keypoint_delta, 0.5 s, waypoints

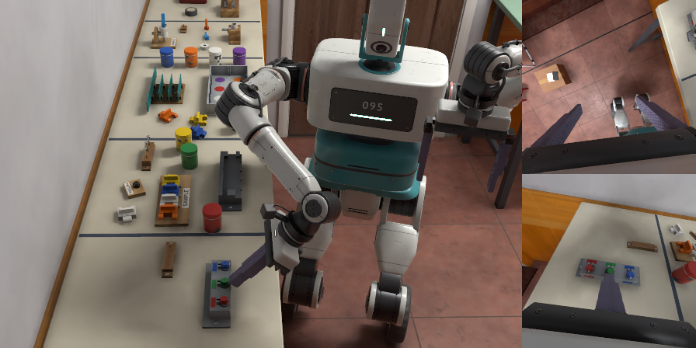R -36 959 882, -64 77 -3, -4 0 100, 0. L 405 744 963, 0 100 0, -97 0 24, 128. Base. Camera 1008, 1 61 79, 100 -2 0

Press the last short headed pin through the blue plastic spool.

R467470516510510519487482533 L500500500 B500500500
